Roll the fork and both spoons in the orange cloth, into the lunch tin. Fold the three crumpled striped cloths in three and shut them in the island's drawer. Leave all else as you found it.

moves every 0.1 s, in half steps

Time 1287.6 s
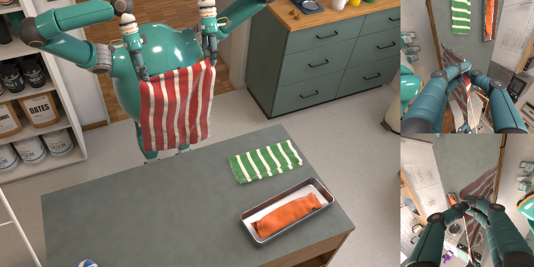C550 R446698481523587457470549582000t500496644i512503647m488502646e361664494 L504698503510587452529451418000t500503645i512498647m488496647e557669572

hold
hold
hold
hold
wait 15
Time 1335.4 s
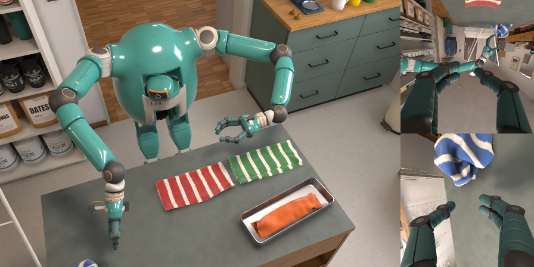C550 R424780371496580441473556578044t500469646i512530647m488530646e380708459 L514755466406509466534500406026t500522645i512479646m488479646e579735558

R475502478 L493490516494500520500
R491502494498500500500
hold
hold
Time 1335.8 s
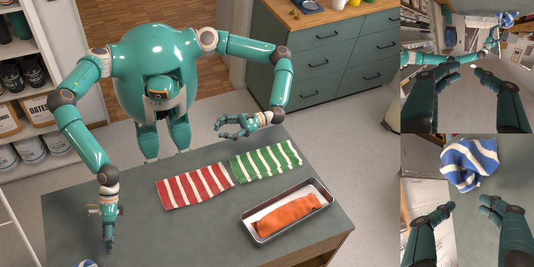C550 R420780368495578438473559576044t500469646i512530647m488530646e379708459 L513753468406500466534500406026t500522645i512479646m488479646e580738560

hold
hold
R486502482498502502500
R471502465
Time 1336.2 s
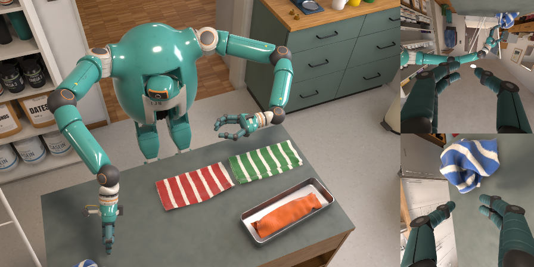C550 R419780366494578438473559576044t500469646i512530647m488530646e380709458 L513753468406500466534500406026t500522645i512479646m488479646e580738560

R466506460498502500500
R468506461496502501500
R475510464
R479510467498500502500
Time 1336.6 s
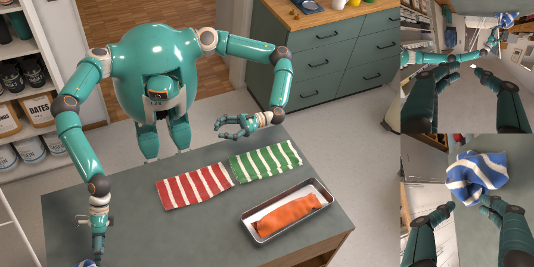C550 R412782358493577437474560576044t500469646i512530647m488530646e381715457 L513753468406500466534500406026t500522645i512479646m488479646e580738560

R484512470498502502500
R491516473
R493526477498500500500
R496534480
